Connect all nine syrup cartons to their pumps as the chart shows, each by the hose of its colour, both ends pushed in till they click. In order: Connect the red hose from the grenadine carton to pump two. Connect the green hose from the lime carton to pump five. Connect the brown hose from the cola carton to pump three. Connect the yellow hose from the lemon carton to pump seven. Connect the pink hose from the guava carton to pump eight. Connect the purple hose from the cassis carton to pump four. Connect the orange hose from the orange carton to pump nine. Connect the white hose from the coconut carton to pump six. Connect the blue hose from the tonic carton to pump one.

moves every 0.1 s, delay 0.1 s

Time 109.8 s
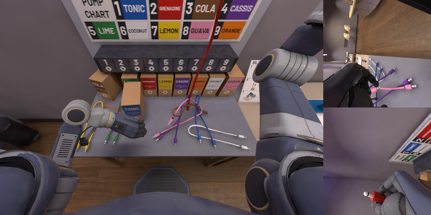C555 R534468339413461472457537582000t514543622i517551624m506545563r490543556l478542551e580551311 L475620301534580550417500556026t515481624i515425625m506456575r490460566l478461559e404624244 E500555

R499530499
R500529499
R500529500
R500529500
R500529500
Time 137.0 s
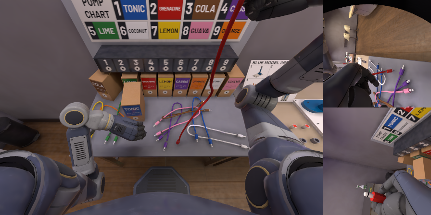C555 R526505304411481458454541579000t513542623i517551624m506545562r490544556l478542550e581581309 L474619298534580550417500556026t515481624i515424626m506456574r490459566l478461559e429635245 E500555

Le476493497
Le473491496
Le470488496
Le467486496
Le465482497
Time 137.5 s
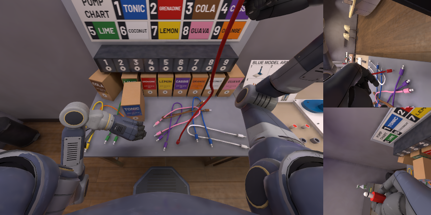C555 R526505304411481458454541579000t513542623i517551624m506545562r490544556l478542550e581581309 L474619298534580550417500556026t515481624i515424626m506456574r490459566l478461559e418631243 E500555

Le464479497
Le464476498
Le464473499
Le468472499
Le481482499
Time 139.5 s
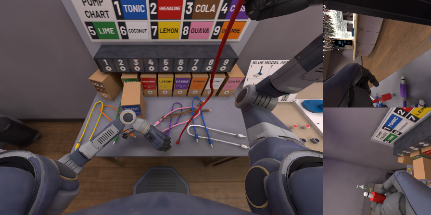C555 R526505304411481458454541579000t513542623i517551624m506545562r490544556l478542550e581581309 L507647295563573526457506590026t515481624i515424626m506456574r490459566l478461559e408624258 E500555

L510506501
L505502500
hold
hold
L505504498t500497500i500504500
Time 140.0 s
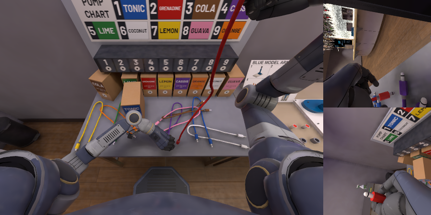C555 R526505304411481458454541579000t513542623i517551624m506545562r490544556l478542550e581581309 L511650295563573526457506590026t515481624i515424626m506456574r490459566l478461559e412626261 E500555

L512508497t500496500i500505500
L517510498t500496500i500505500
L518510500t500496500i500505500
L516508502i500505500
L512505503t500497500i500505500
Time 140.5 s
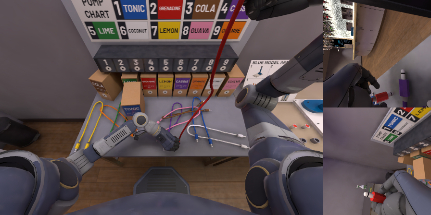C555 R526505304411481458454541579000t513542623i517551624m506545562r490544556l478542550e581581309 L518654295563573526457506590018t515477624i515431626m506456574r490459566l478461559e416627263 E500555

L507502502t500497500i500506500
L503500501t500496500i500506500
L500500500t500496500i500506500
Lt500496500i501506500
Lt500496500i501506500
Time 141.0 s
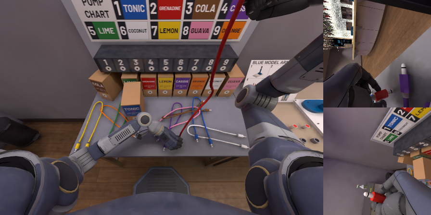C555 R526505304411481458454541579000t513542623i517551624m506545562r490544556l478542550e581581309 L521655297563573526457506590008t515472624i516439626m506456574r490459566l478461559e418627266 E500555

Lt499500500i500502499
Lt500493498i501508497m500500499r500500499
L499497499t501486496i502515494m500500497r500500497l501500497
L499487499t502481494i503518493
L499477499500500501500i503517493m500500497r500500497
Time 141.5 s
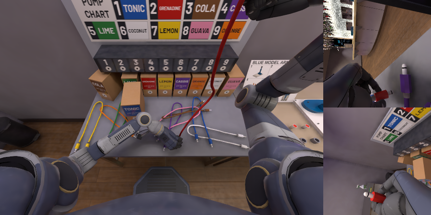C555 R526505304411481458454541579000t513542623i517551624m506545562r490544556l478542550e581581309 L521654297563573526457506590006t515470624i516443625m506456572r490459564l479461558e418627266 E500555

L499471499499498503500t502481494i503517493m500500497r500500497l501499497
R499501498 L498470501498496506500m500500497
R500505499500501498500e505503497 L494473505493492514500m500500497r500500497l500499498e499479537
R501511499499502496500e514505492 L492476509488487522500m500500497r500499497l500500498
R502526500498504492500e526511483 L491478511485485526500
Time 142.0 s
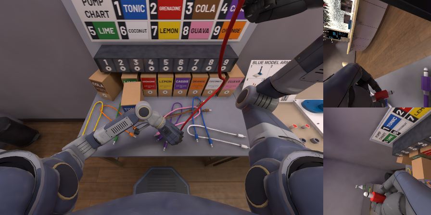C555 R526507304410483459456542580000t513542623i517551624m506545562r490544556l478542550e582581309 L519640298548584525448505585005t515470624i516443625m507456568r490459560l479460554e417621277 E500555

R504540500498506487500e532516476 L490479511483484526500t503482494m500500497r500499498l500499498
R505546500498506485500t505522490i504479489e535515470 L490479512481484525500
R503547500498506484500t505525488i505476487e535513467 L490480512479484523500m500500497r500499498
R502548501498506484500t506528486i506473485e531511467 L489480512478483521500
R502547501499506484500t506529485i506472484e525509470 L488481512480480519500
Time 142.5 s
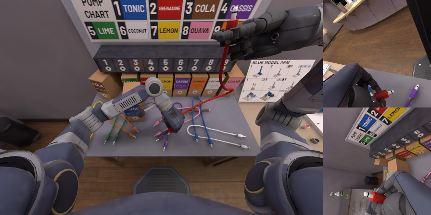C555 R527531306405504470477553581000t513543623i517550624m506545562r490544556l478542550e598589295 L511629304500600498424502565005t515470624i516443625m507456564r490458557l478459552e424604300 E500555

R502547501499506483500e522506471 L488483508486474514500
R501547501499505483500e522503469 L487485504492468510500
R501546501500504483500e518502472 L487485502496464508500
R501546501501504483500e515501475 L487485502496463508500
R501547501501504483500e512500478 L487485502495464507500
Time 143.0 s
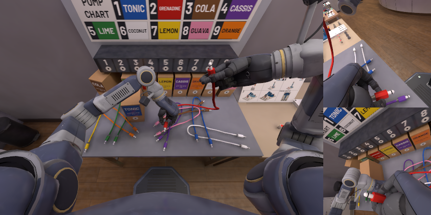C555 R529558307408533478501558582000t512543623i517550624m506545562r490544556l478542550e611592278 L505620307488595472401492514005t515470624i516443625m507456563r490458556l478459551e420599302 E500555

R502548502500503483500e507503484 L488486502494464506500
R502547502500503483500e503504490 L488486502493464506500
R501546502500502483500e507497488 L487485502492464505500
R501543501501501484500e507494489 L486485501492464504500
R501538501501501486500e503498495 L486486501491464503500
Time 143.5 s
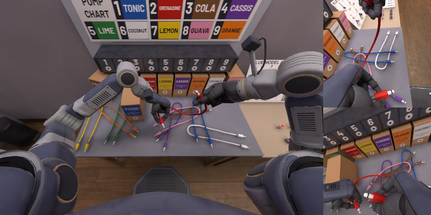C555 R531586309422560482522553581000t512543623i517550624m506545562r490544556l478542550e615594269 L499612308504590456416479450005t515470624i516443625m507456563r490458556l478459551e409597297 E500555

R500523500500501491500 L486486501491465502500
R500508500500501496500 L486485501491465501500
Rt506526487i505475486 L486486501491465499500
R500500499t506520491i504481490 L486486500491465498500
L486486499491465497500
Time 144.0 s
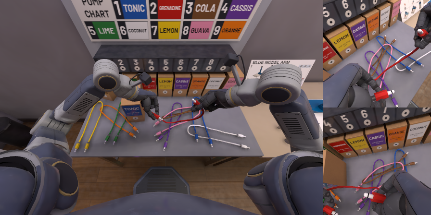C555 R531594310428568483529550582000t512543623i517550624m506545562r490544556l478542550e616593267 L492604309535582454464466413005t515470624i516443625m507456563r490458556l478459551e402596291 E500555

L486486499491465496500e490496492
Rt505521491 L486486498492466495500
L487486498493467495500
L489488498494471495500e492493497
L491491499495477495500e487484495
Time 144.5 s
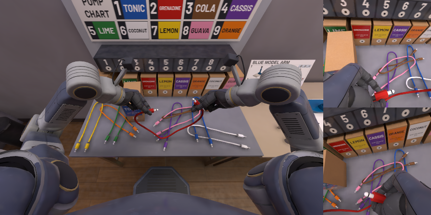C555 R531594310429568484529550582000t513542623i517550624m506545562r490544556l478542550e616593267 L486596309566571476518454413005t515470624i516443625m507456563r490458556l478459551e397595287 E500555

L495494499497487497500e490486497
Le497494500
hold
hold
hold
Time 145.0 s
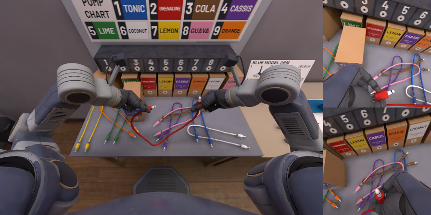C555 R531595310429568484529550581000t513542623i517550624m506545562r490544556l478542550e616593267 L485594310572568484530450419005t515470624i516443625m507456563r490458556l478459551e393591285 E500555

hold
L500500498
hold
Lt504481494i503517494m500499499r500499499l500499499
hold
